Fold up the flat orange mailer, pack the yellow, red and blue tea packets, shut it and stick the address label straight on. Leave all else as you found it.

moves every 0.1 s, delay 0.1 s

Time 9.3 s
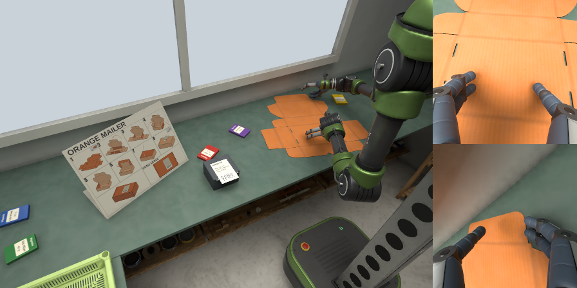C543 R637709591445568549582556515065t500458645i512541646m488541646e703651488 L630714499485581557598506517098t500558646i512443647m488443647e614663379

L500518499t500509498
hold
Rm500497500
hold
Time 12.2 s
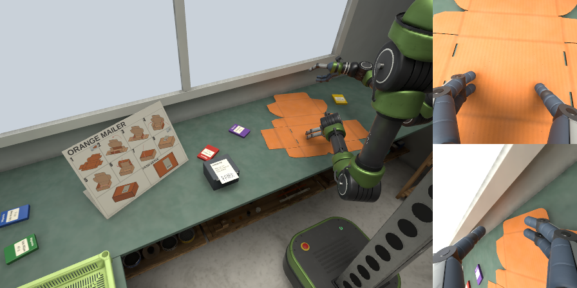C543 R637676582436556553571569512065t500458645i512541646m488540646e707659471 L630715499484581557598506519101t500560645i512443647m488442646e613663379

R492540516499499495500
R492540514499499494500 Lt500505500
R493541511499499493500 Lt500504500
R493539509499499493500
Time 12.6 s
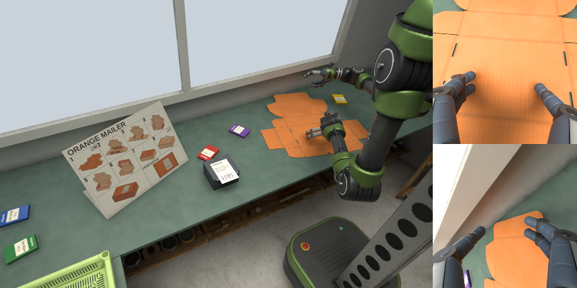C543 R634690588439561551575565513065t500458645i512541646m488540646e704656480 L630715499485581557598506518101t500560645i512443647m488442646e614663379

R495529506 Lm500504502
Lt500504500
hold
Lt500503500
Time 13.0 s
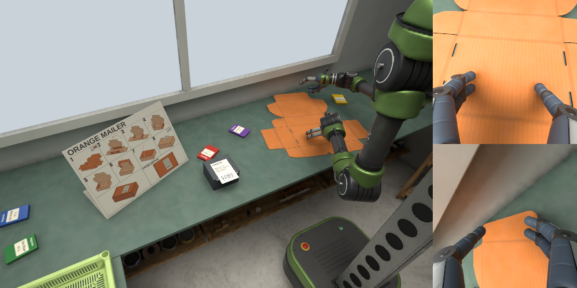C543 R633699590442564550578561513065t500458645i512541646m488540646e703654484 L630715499485581557598506518100t500560645i512443647m488442646e613663379

hold
Lm500505502
R505506504500499498500
R515515509500498496500
R519520512499497495500 Lt500502500
